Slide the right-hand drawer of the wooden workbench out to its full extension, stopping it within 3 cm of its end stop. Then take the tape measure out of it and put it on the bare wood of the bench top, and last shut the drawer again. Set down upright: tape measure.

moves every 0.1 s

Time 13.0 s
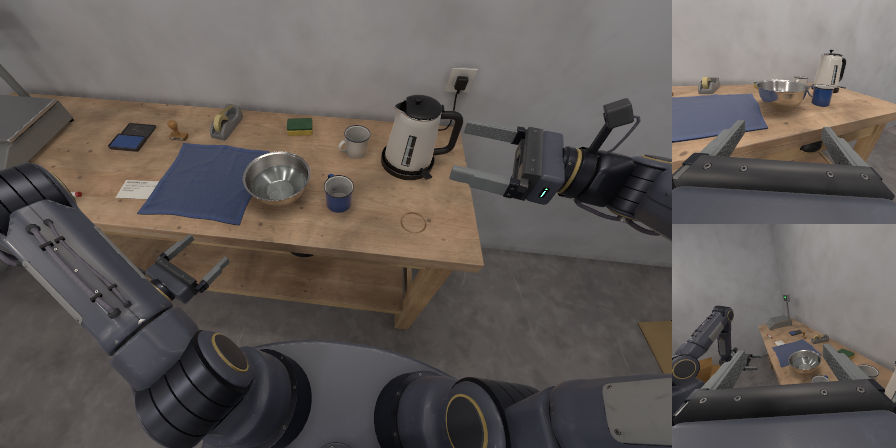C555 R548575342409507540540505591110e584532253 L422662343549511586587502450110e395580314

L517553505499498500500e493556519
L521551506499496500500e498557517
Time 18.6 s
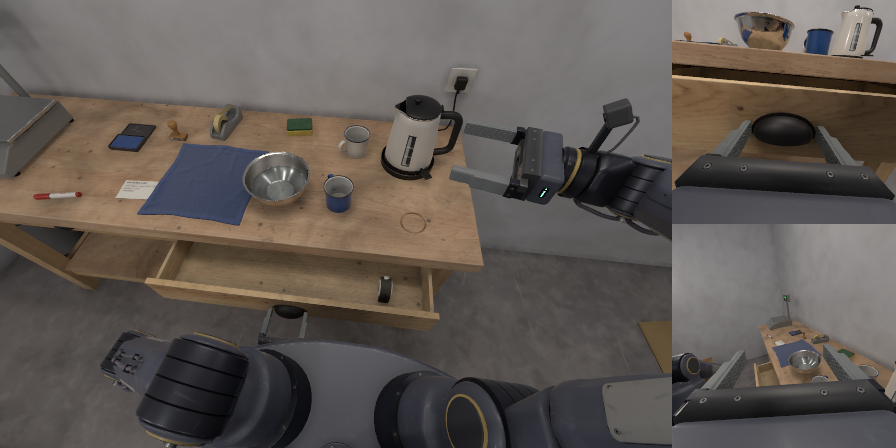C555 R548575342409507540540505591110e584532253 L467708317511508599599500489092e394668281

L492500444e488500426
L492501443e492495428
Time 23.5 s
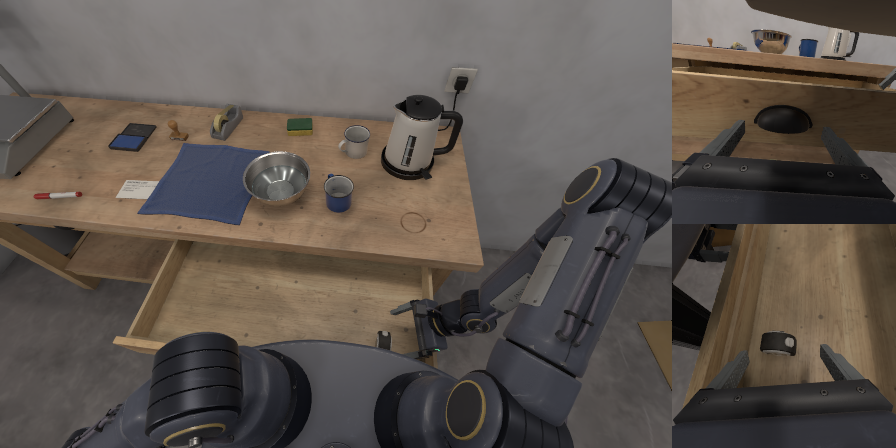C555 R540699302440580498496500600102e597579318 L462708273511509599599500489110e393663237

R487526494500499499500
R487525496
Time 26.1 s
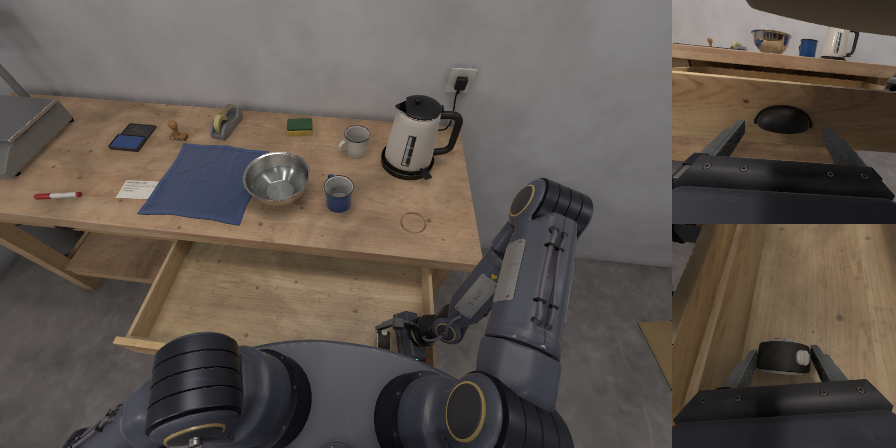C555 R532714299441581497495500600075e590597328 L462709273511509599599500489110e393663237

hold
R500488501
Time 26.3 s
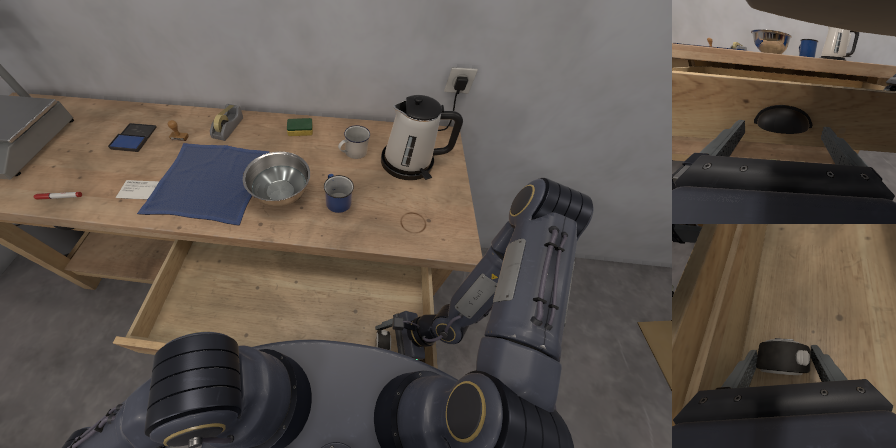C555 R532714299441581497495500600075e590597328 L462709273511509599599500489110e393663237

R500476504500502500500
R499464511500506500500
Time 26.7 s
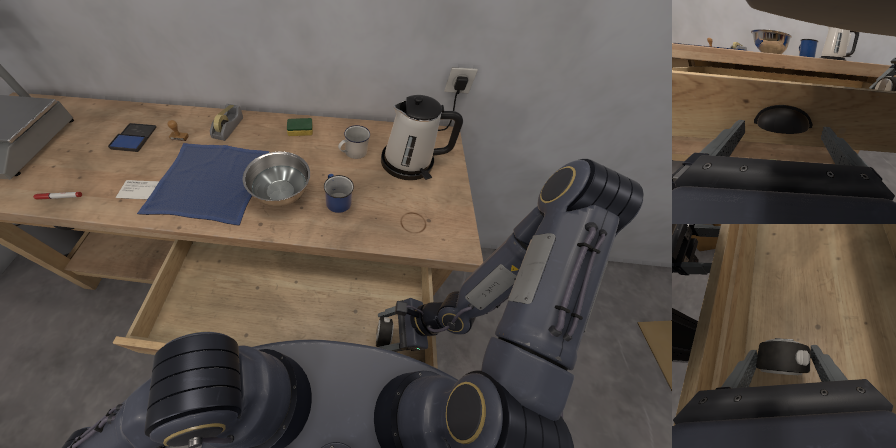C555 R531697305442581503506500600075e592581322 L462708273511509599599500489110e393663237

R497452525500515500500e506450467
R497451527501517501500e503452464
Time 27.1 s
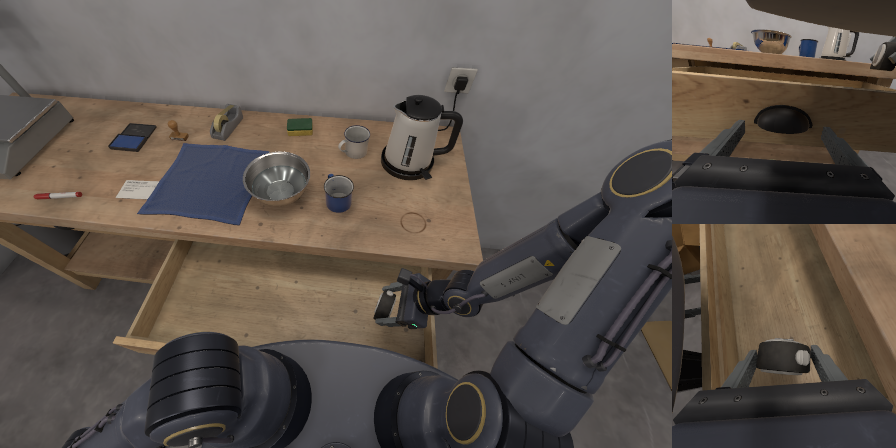C555 R530680315443581516527500596075e594561308 L462708273511509599599500489110e393663237

R498459536500517500500e503470464
R500468542500517501500e500481476
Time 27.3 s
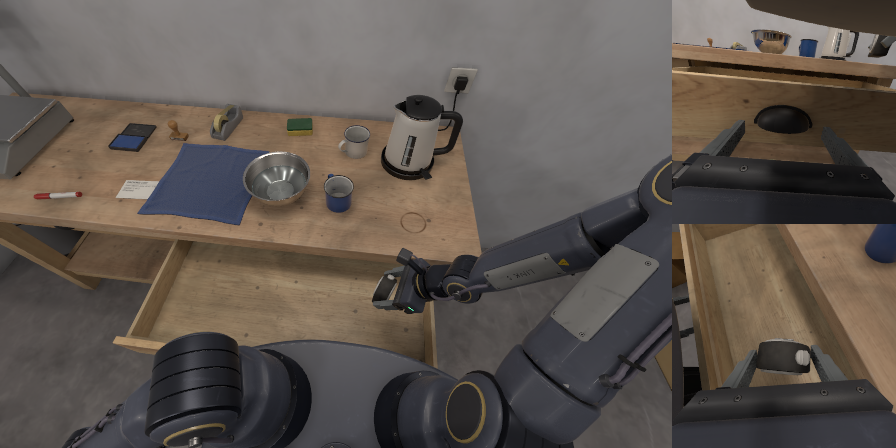C555 R529670325447581524541500591075e595554300 L462708273511509599599500489110e393663237

R501476549501518501500e494488489
R501485553500518500500
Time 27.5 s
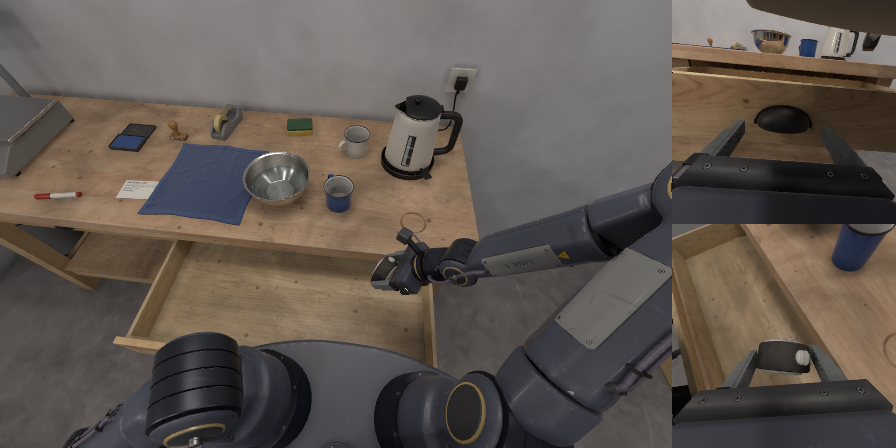C555 R529666336450581531553500585075e594551297 L462709273511509599599500489110e393663237

R501491555500517500500
R503495555501516500500
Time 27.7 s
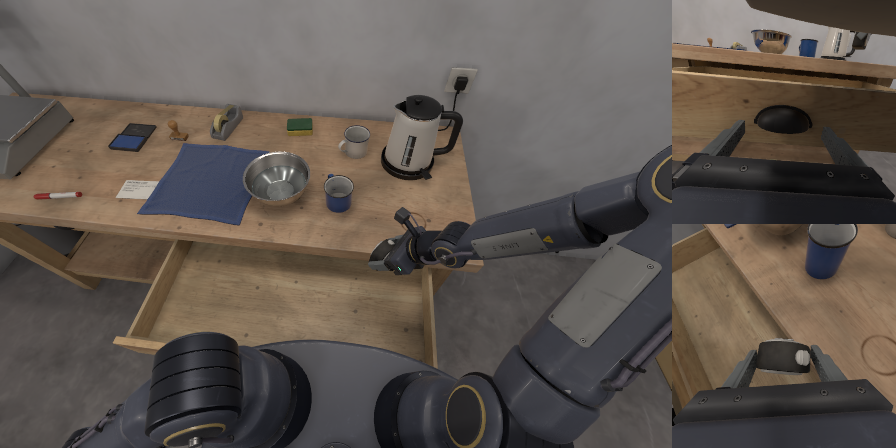C555 R529664347454581537563500578075e590551299 L462708273511509599599500489110e393663237

R503496556501517500500
R503499552500516500500
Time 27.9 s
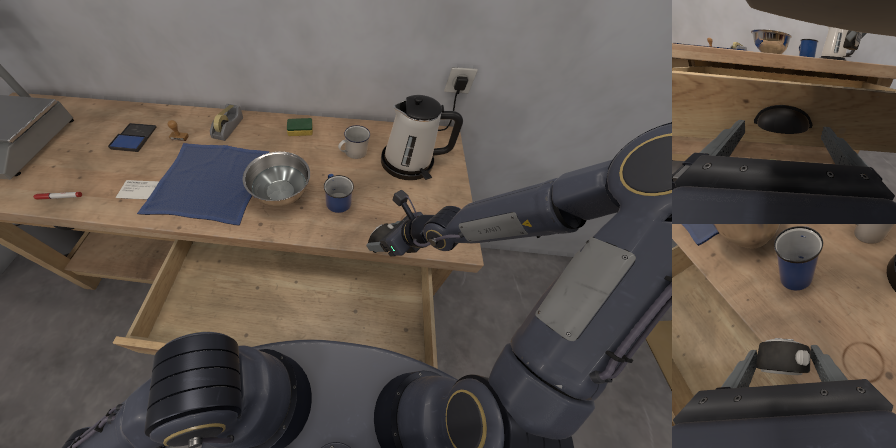C555 R530664356458581541570500572075e585551303 L462708273511509599599500489110e393663237

R503502548500514500500
R504508536501509500500
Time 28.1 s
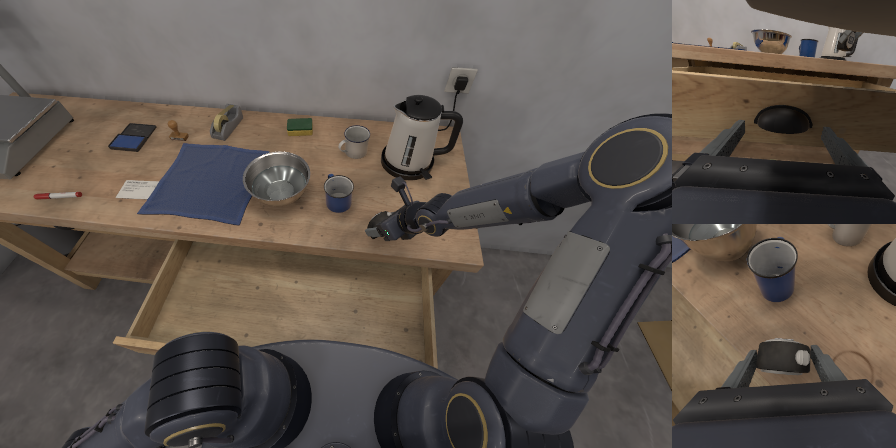C555 R530665369463581545578501563075e581552307 L462709273511509599599500489110e393663237

R503512522
R502509509
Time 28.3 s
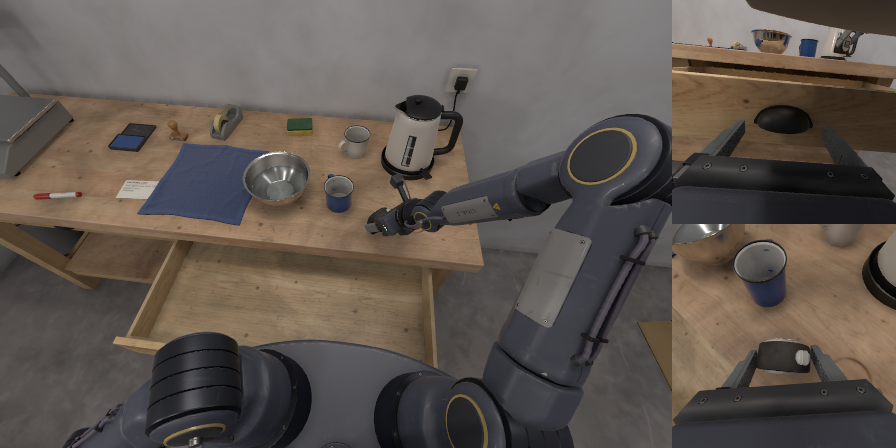C555 R530667372463581546579500561075e579555310 L462709273511509599599500489110e393663237

hold
hold
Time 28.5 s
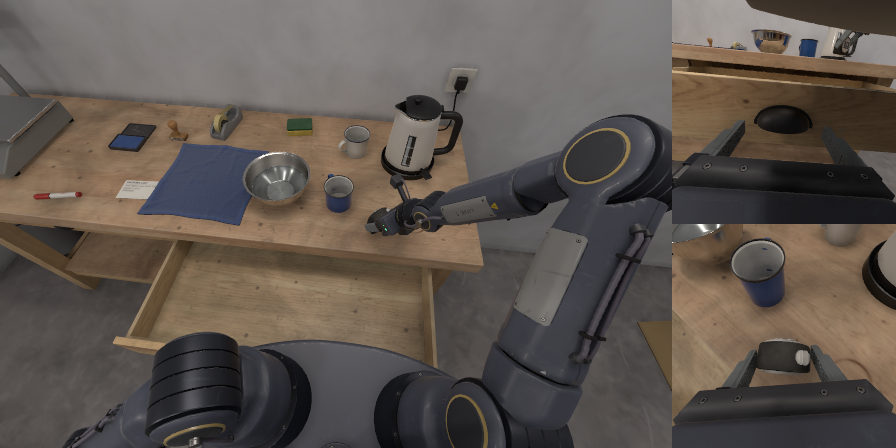C555 R530668373464581547579500561075e578556311 L462709273511509599599500489110e393663237

L500500499
hold
hold
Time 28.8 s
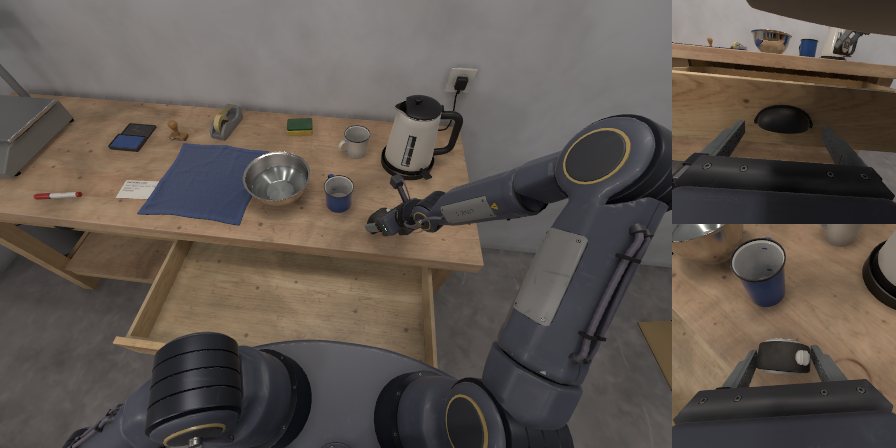C555 R530668373464581547579500562075e578555311 L462709273511509599599500489110e393663237

R501505499
R501510499
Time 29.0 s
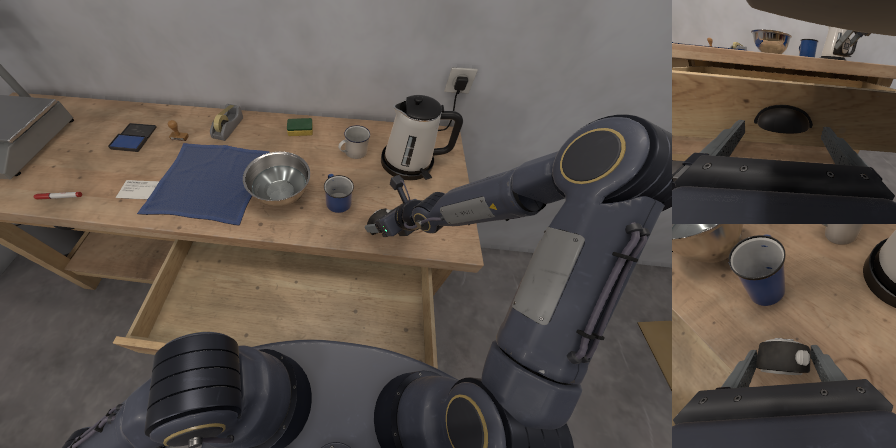C555 R531670373464581546579500562075e578556312 L462709273511509599599500489110e393663237

R500511499
R500509499
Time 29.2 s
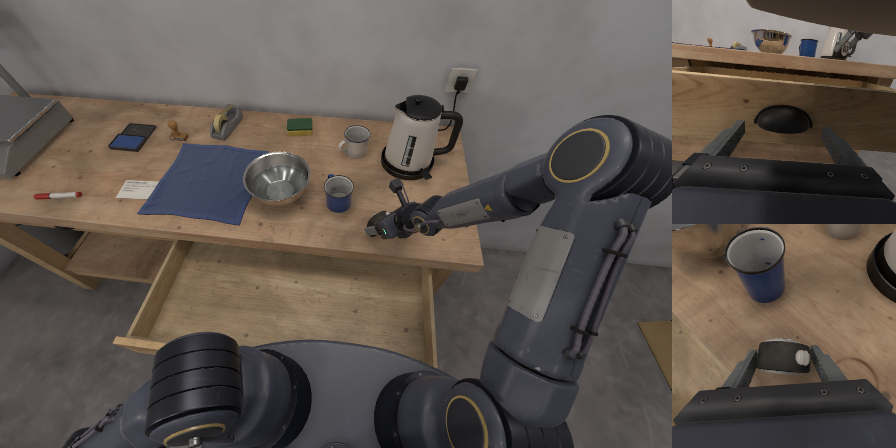C555 R530672373464581546579500562075e576557313 L462709273511509599599500489110e393663237

R500507499
R501505499
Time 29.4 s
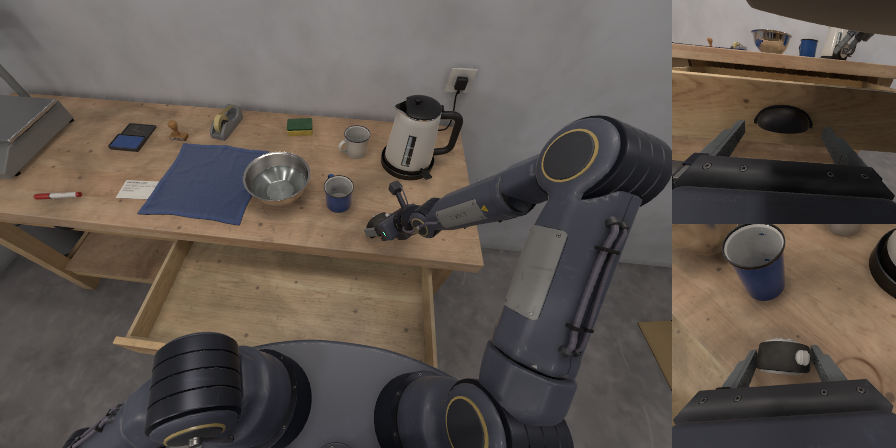C555 R530674373464581546579500562075e575558315 L462709273511509599599500489110e393663237

hold
R500500500500501500535
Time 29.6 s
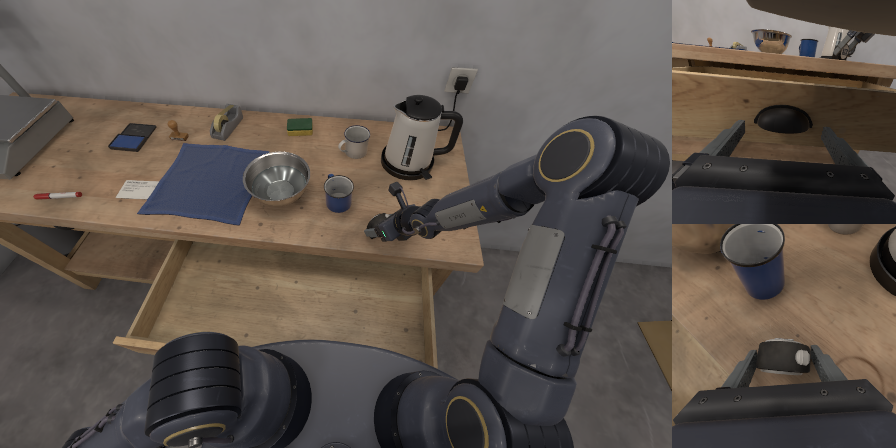C555 R531674373464581547579500561075e575559315 L462709273511509599599500489110e393663237

hold
R500499499500500500500
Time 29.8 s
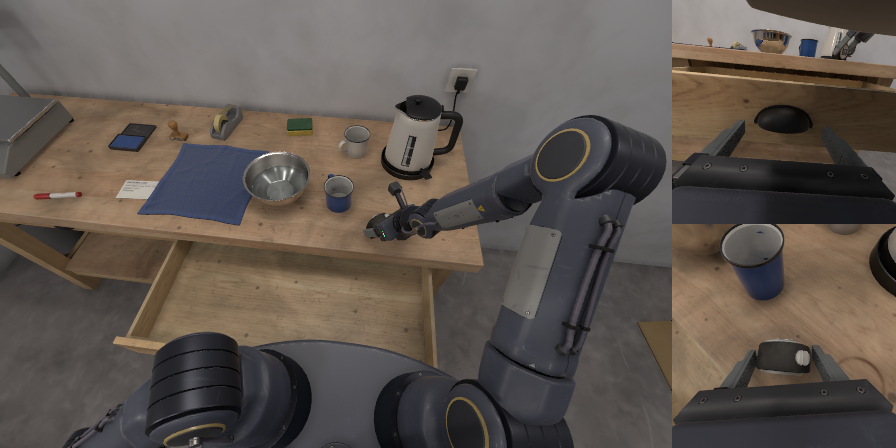C555 R530674373464581547579500561086e574558315 L462709273511509599599500489110e393663237

hold
hold
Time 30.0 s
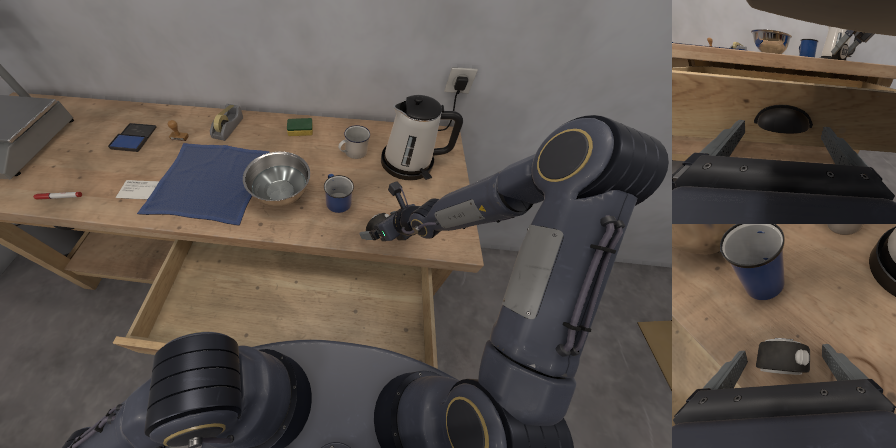C555 R530674373464581547579500561110e574558315 L462709273511509599599500489110e393663237

hold
hold
hold
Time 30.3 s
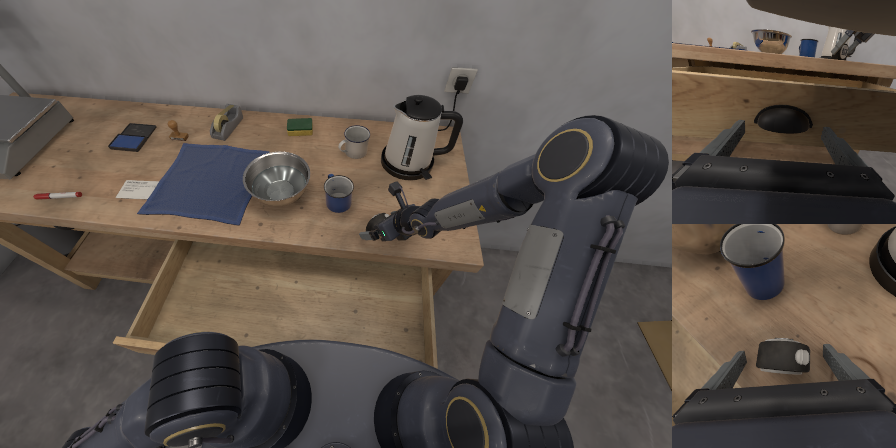C555 R530674373464581547579500561110e574558315 L462709273511509599599500489110e393663237

R503492495 L502499509
R507482490 L503499518
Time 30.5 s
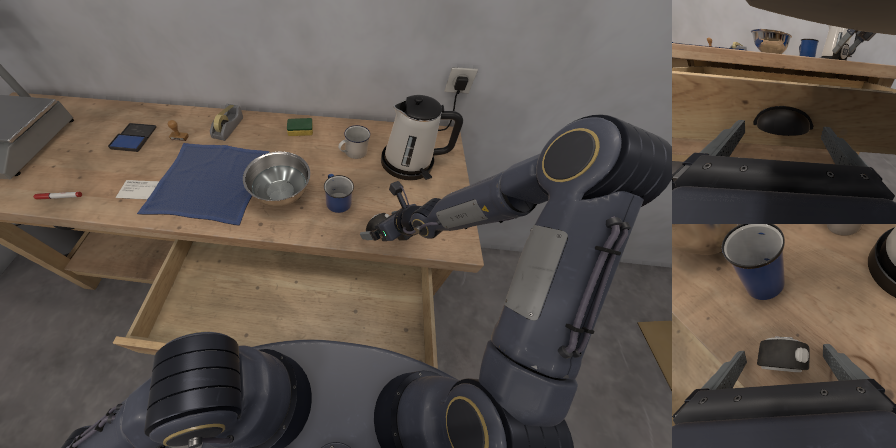C555 R531672371464581547579500561110e575558314 L462708275511509599599500489110e393663237

R512471484 L503500523
R516465480 L503500525
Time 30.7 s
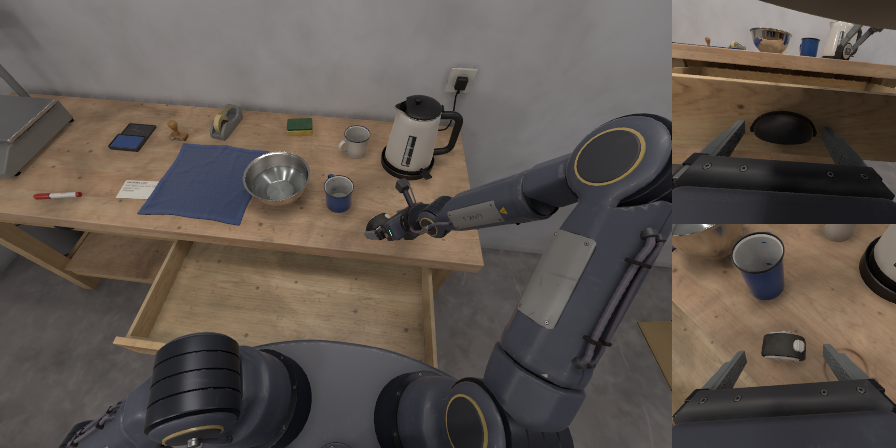C555 R533668369464581547579500561110e579554309 L463709279511509599599500489110e392663239

R520464475 L505499533
R522466472 L506499542e498506522
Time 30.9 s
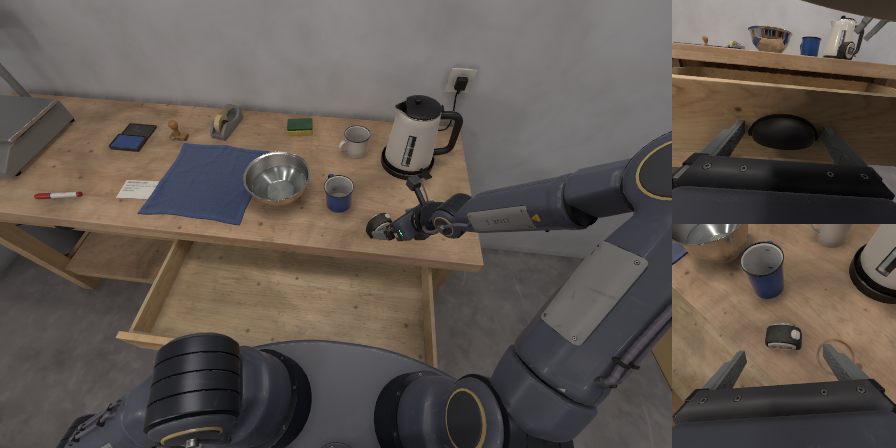C555 R539658363464581547579500561110e587549301 L464709288511509599599500489110e392664243

R524471471e537490451 L507499553e498507527
R523475473 L507499556e499506526
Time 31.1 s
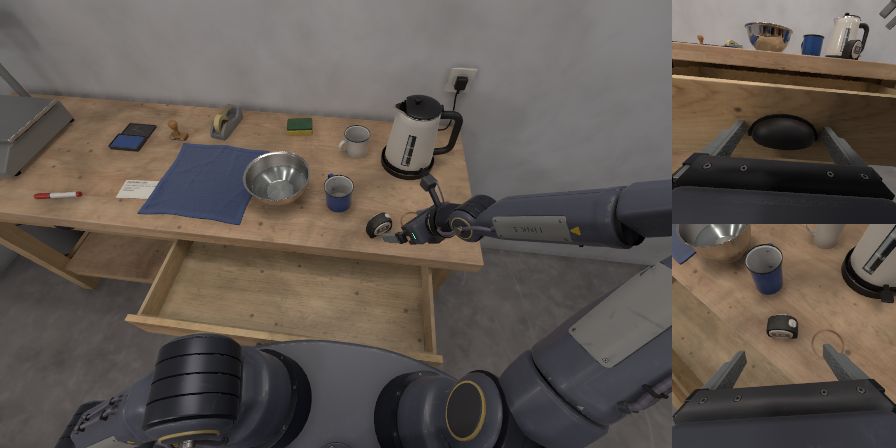C555 R542653358464581547579500561110e595547290 L464708296511509599599500489110e391665248

R518480478 L507499556e501506525
R512487485 L507499555
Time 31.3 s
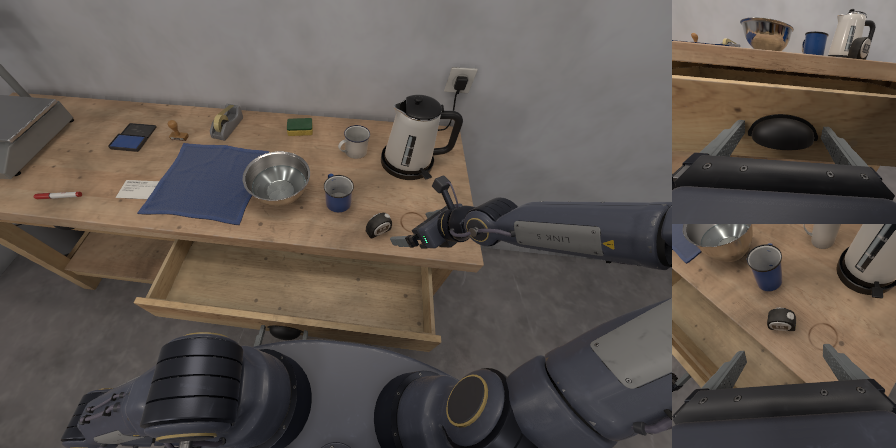C555 R547648353464581547579500561110e600546281 L466708311511509599599500489110e391666253

R506493492 L507499557
L506500557
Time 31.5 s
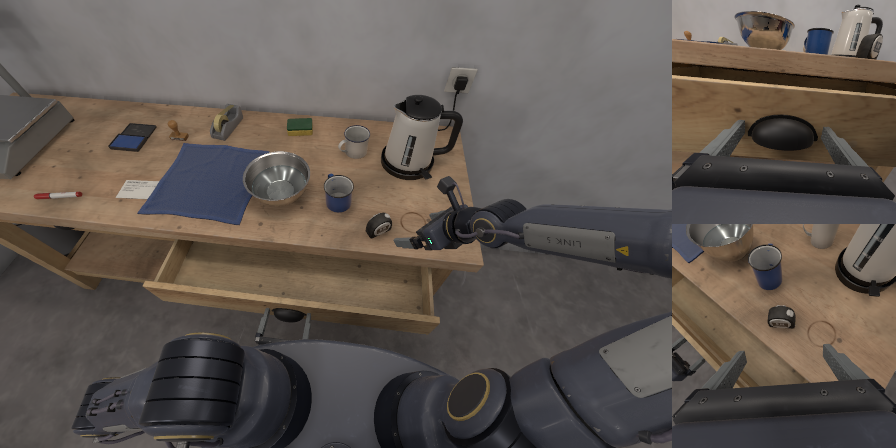C555 R548647351464581547579500561110e602546277 L467708323511508599599500489110e391667259

L506500556
L506500555
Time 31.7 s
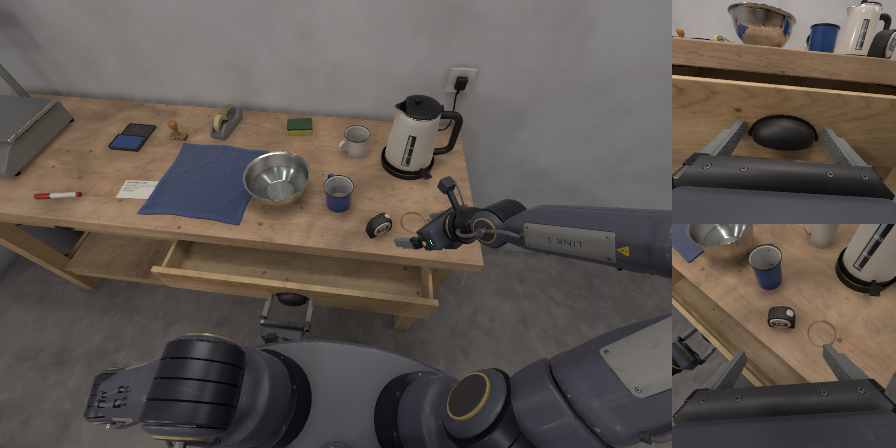C555 R548647351464581547579500561110e602546277 L468708334511509599599500489110e392669264

R500500500 L507500556
L506500555e509504537
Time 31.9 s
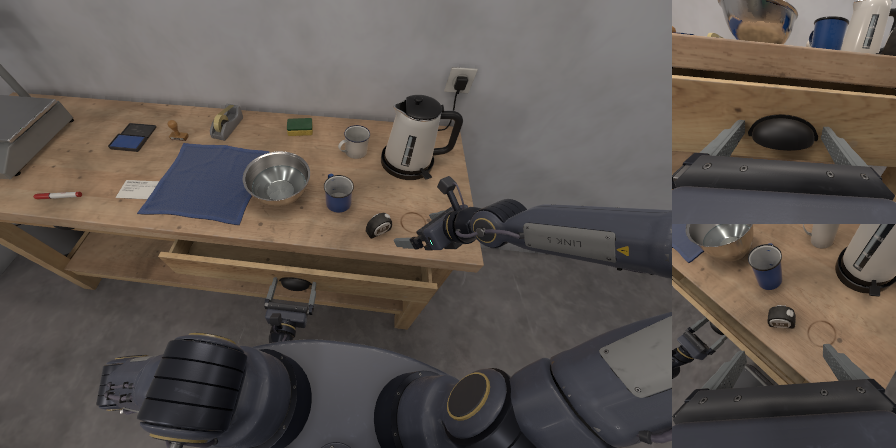C555 R548647351464581547579500561110e602546277 L470708346511509599599500489110e394670270

L506500553e509496554
L506499549e509491557
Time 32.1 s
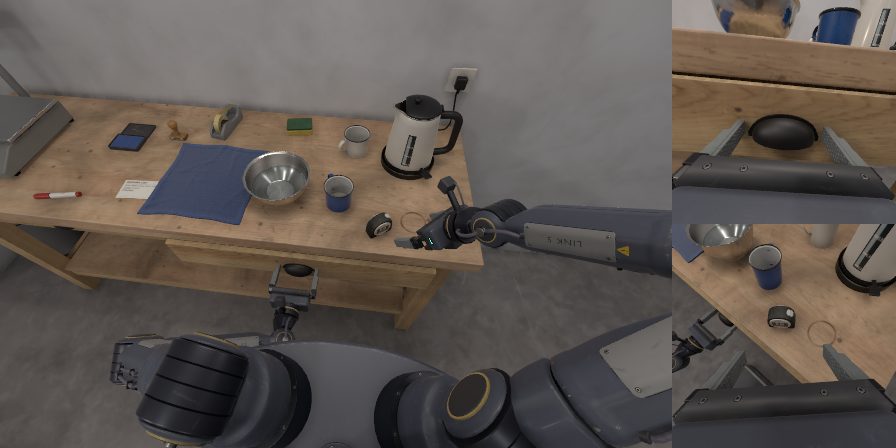C555 R548647351464581547579500561110e602546277 L471708357511509599599500489110e396670281

L504499539e509489546
L503499529e508490534
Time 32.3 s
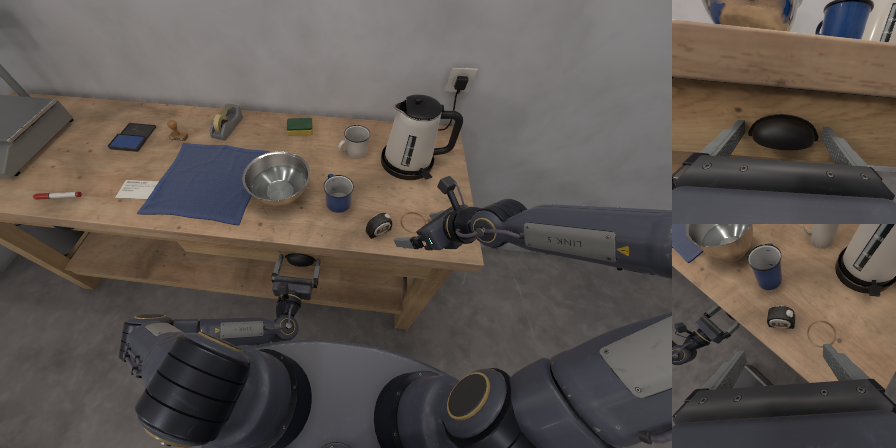C555 R548647351464581547579500561110e602546277 L472708365511509599599500489110e397668291

L502499522e507493523
L502499518
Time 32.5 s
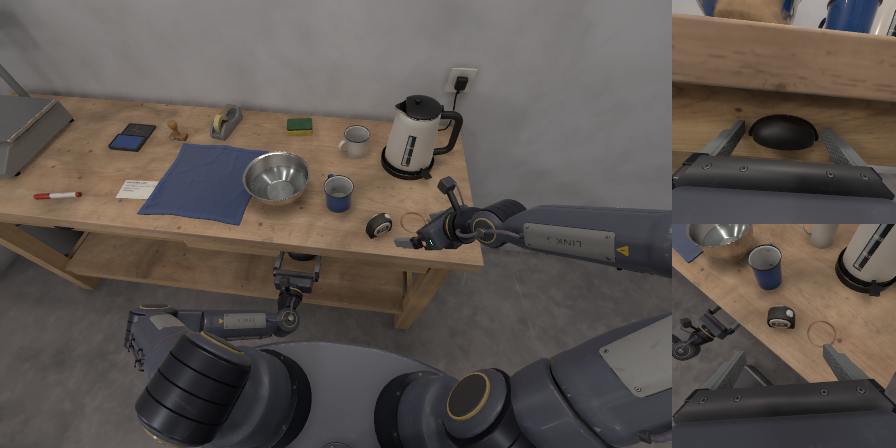C555 R548647351464581547579500561110e602546277 L472708370511509599599500489110e399666296

L501499510
hold
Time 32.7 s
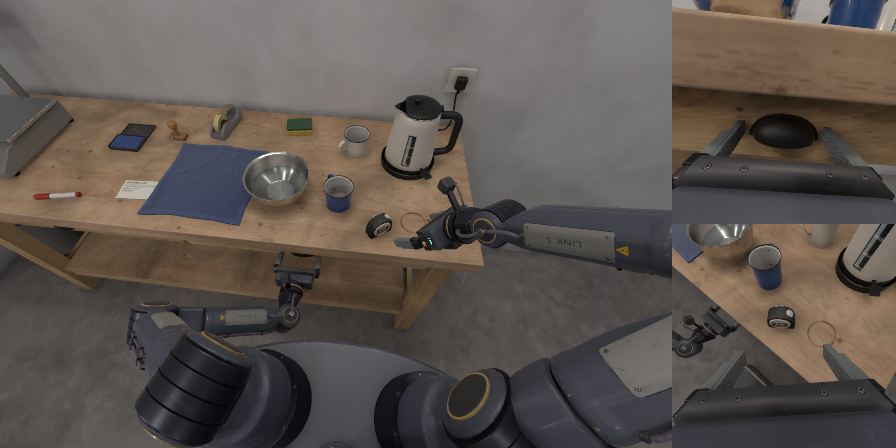C555 R548647351464581547579500561110e602546277 L472708371511509599599500489110e399666297

hold
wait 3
L500499498
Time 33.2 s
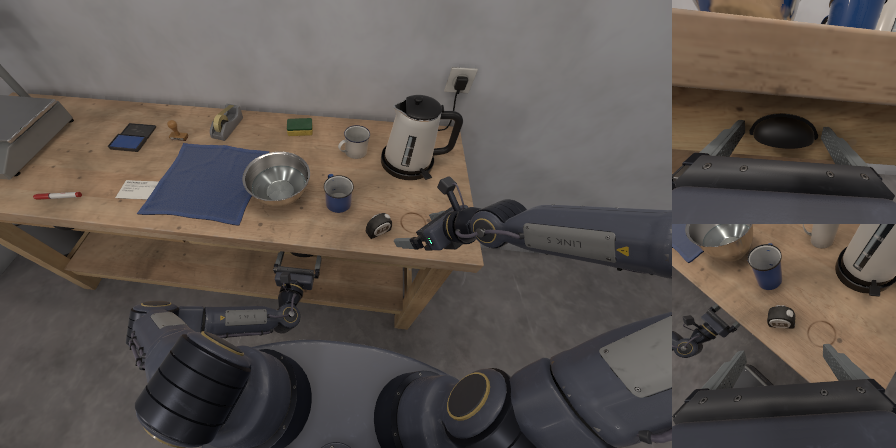C555 R548647351464581547579500561110e602546277 L472708371511509599599500489110e399666297

hold
hold
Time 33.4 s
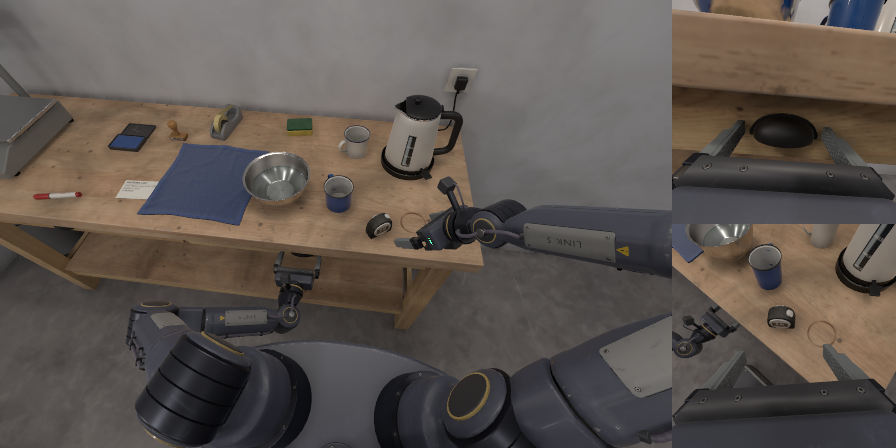C555 R548647351464581547579500561110e602546277 L472708371511509599599500489110e399666297

hold
L499499490
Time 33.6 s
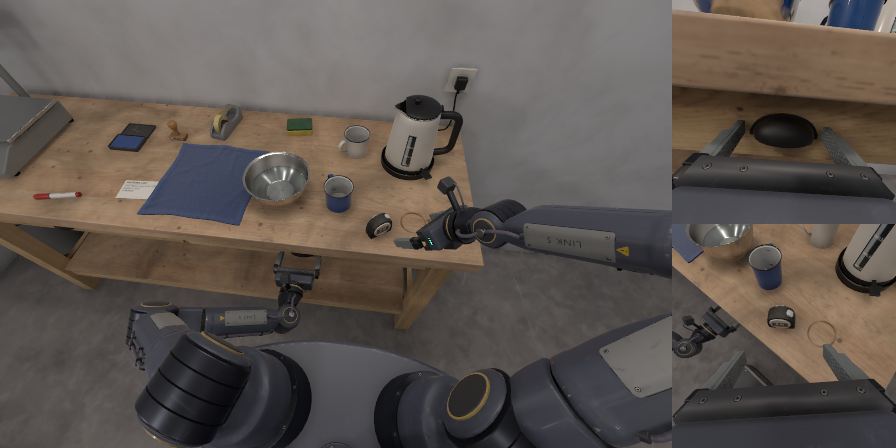C555 R548647351464581547579500561110e602546277 L472708371511509599599500489110e399666297

L498499478
L496500465
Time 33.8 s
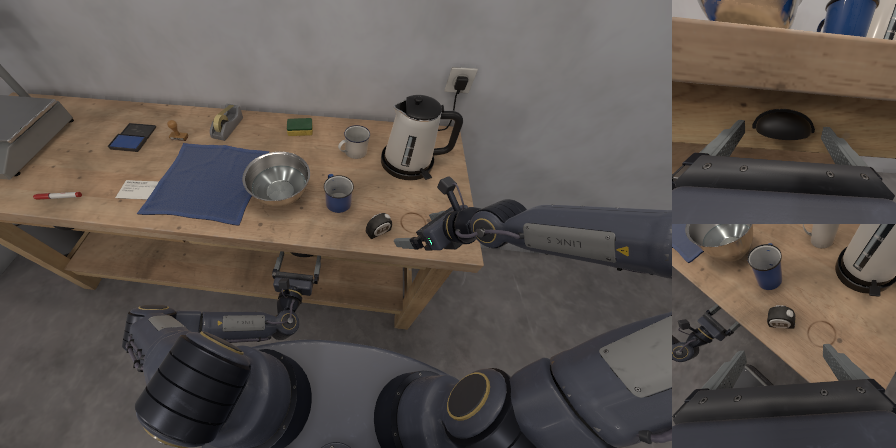C555 R548647351464581547579500561110e602546277 L472708367511509599599500489110e398666295

L495500458
L494499455
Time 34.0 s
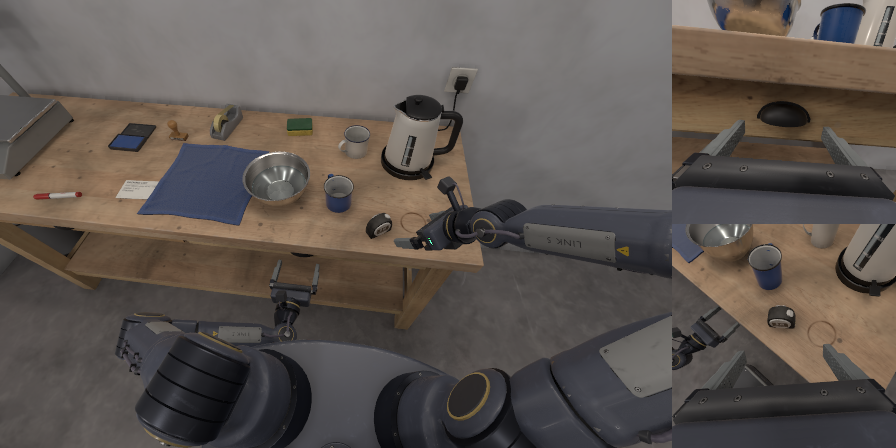C555 R548647351464581547579500561110e602546277 L471708355511509599599500489110e396666291

L494499456
L496499466
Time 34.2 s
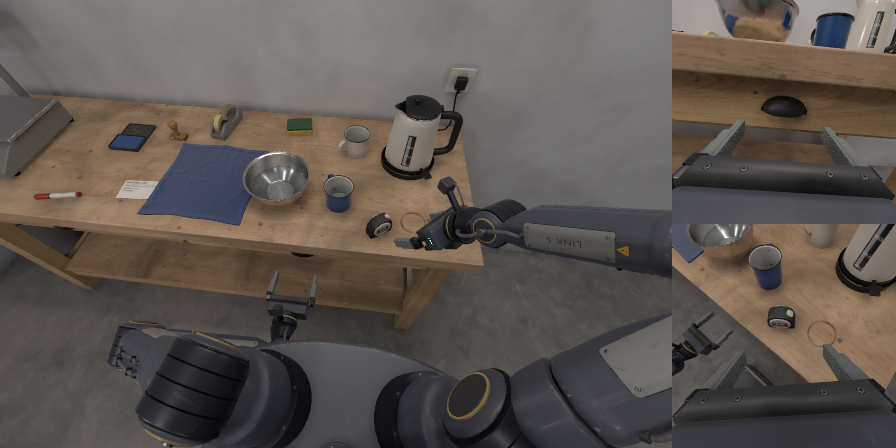C555 R548647351464581547579500561110e602546277 L470708347511509599599500489110e395666287

L497500476
L499500488
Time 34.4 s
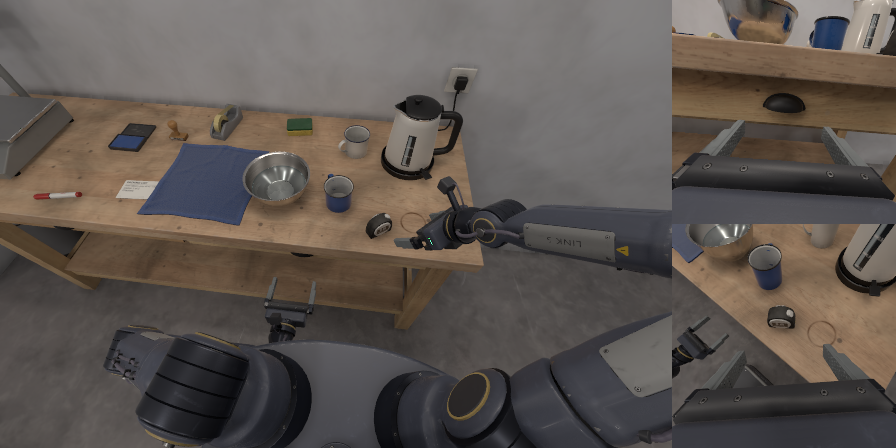C555 R548647351464581547579500561110e602546277 L469708343511509599599500489110e394667284

hold
hold
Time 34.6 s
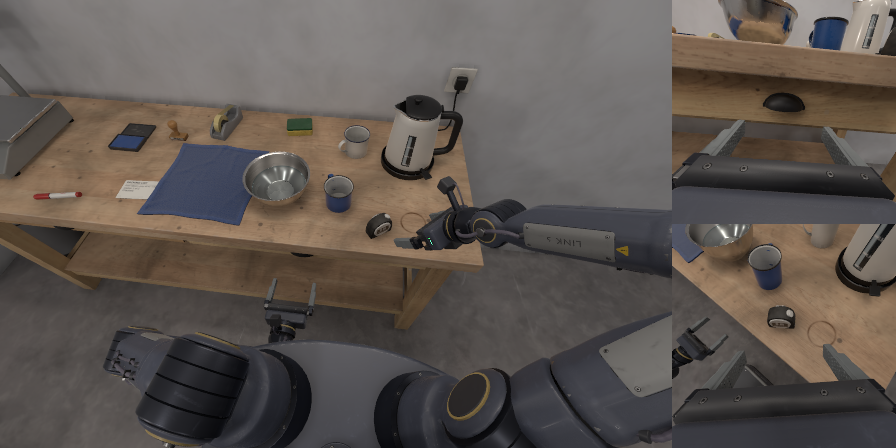C555 R548647351464581547579500561110e602546277 L469708342511509599599500489110e394667284

hold
L500499499
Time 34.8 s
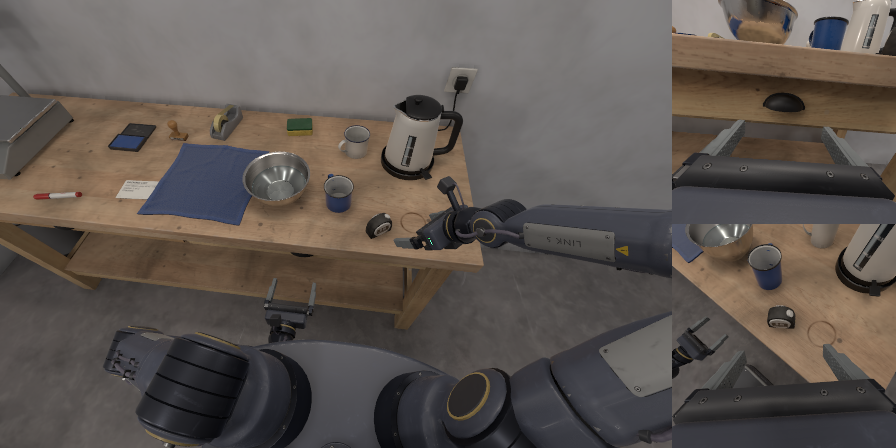C555 R548647351464581547579500561110e602546277 L469708342511509599599500489110e394667284

hold
hold
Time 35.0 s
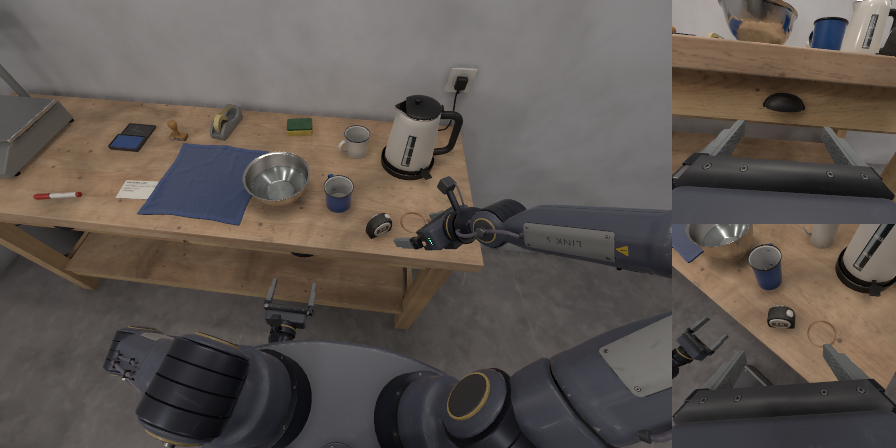C555 R548647351464581547579500561110e602546277 L469708342511509599599500489110e394667284

hold
hold
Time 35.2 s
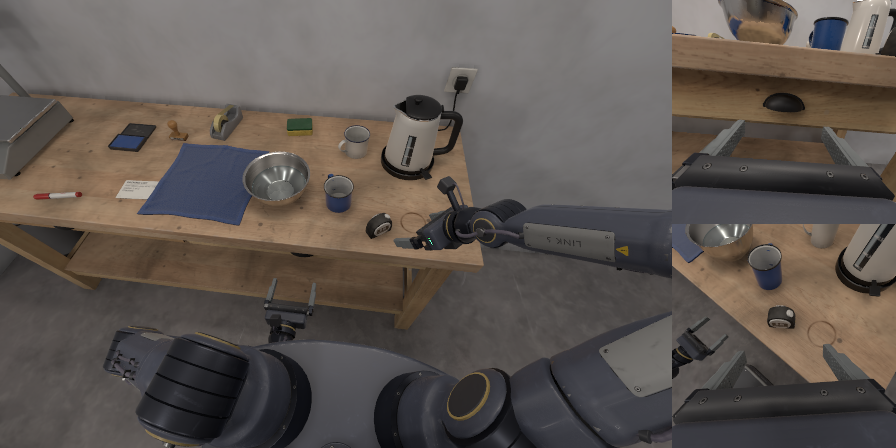C555 R548647351464581547579500561110e602546277 L469708342511509599599500489110e394667284

done
